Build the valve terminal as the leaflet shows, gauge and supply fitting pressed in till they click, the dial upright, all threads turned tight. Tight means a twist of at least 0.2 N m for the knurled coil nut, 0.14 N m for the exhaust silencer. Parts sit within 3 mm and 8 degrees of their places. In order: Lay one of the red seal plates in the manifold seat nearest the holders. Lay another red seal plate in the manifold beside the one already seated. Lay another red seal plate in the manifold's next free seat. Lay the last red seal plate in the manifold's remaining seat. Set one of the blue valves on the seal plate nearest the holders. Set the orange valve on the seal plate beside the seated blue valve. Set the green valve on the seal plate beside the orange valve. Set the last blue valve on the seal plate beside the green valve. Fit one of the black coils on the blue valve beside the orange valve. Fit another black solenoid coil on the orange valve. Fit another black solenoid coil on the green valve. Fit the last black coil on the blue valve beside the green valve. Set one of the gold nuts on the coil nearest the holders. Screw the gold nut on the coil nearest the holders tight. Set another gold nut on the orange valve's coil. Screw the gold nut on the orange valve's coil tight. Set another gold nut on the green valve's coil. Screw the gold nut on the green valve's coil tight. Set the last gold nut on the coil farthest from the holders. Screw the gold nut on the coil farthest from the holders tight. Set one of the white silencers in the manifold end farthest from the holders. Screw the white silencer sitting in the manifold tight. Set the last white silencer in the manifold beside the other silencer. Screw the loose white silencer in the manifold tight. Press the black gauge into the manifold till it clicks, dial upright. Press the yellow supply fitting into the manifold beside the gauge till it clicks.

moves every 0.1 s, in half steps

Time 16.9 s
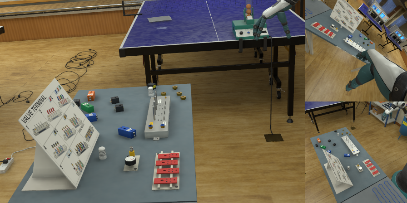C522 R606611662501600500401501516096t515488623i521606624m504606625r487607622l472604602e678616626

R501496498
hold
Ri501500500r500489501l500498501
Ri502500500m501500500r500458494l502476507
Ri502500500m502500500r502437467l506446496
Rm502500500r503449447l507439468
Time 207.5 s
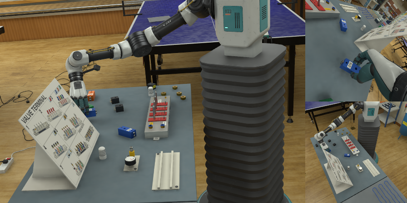C522 R407692711500600500522500402024t515527624i524566626m506566625r491540560l479540554e475629755

R516400491
R532406479r499501498l500501498
R550416462
R571438441
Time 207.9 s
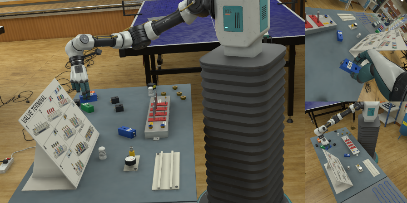C522 R413671706499600501522501402024t515527624i525565626m507566625r490541557l479541552e475624767

R587464429r500501499l500501499
R593484421
R596492418498500499500
R596496416r500502499
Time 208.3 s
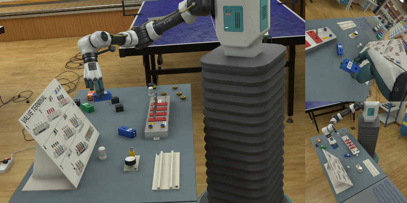C522 R429666692500600501522501402024t515527624i525565626m507566625r490542556l478541551e477627771

R594496419
R596494418
R596494418
R596496416
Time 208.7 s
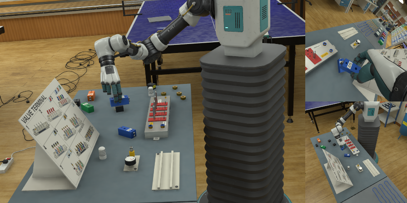C522 R452666672500600500522500402024t515527624i525565626m507566625r490543556l478541551e485644757

R594496419
R596496418
R596496418
R591494422
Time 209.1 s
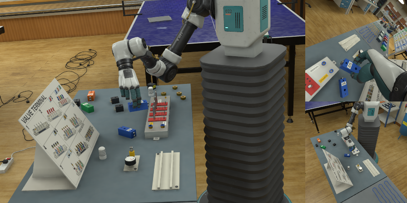C522 R469666656500600500522500402024t515527624i525565626m507566625r490543556l478541551e504659731

R581494433
R565496447
R543496466t505534486i496482493
R522496482
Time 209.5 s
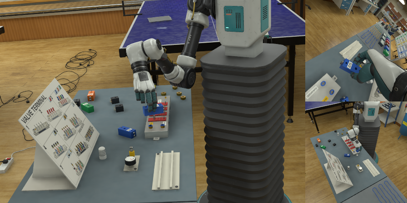C522 R485666642500600500522500402024t515527624i524566626m507566625r490543556l478541551e521661713

R511496493
hold
hold
hold
hold
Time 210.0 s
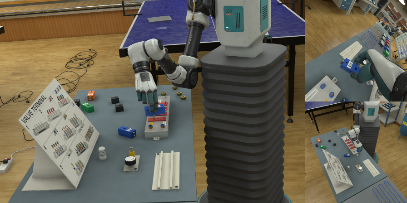C522 R486666641500600500522500402024t516527624i523566626m507565625r490543556l478541551e522661712

R502498499
hold
R501498502
hold
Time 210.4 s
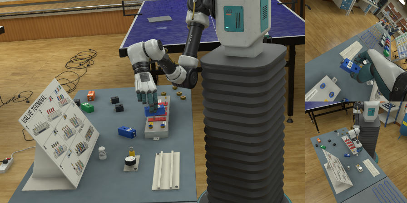C522 R486667641500600500522500402024t516527624i523566626m507565625r490543556l478541551e522661712

hold
B499500499
B494502490
B485506473
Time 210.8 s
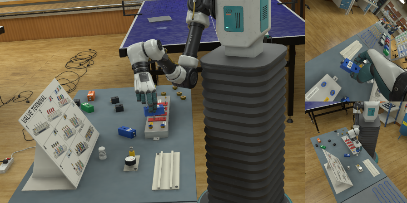C522 R485667644500600500520500402024t516527624i523566626m507565625r490543556l478541551e523661713

B476511456
B469515444
B466516440
Rt503534486 B467515442
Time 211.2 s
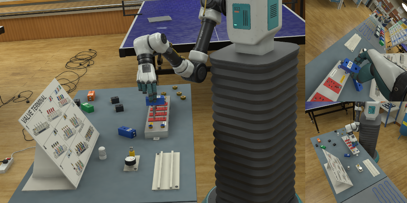C522 R487666671500600500503500400024t516527624i523566625m507565625r490543556l478541551e534661730

B473512451
B483508467
B492504485
hold
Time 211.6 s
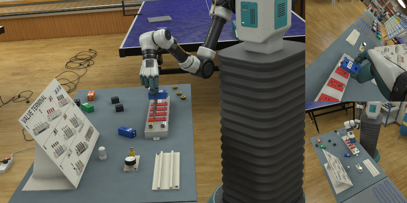C522 R489666683500600500494499400024t515527624i523566625m507566625r490543556l478541551e542661741

hold
hold
R506494500
hold
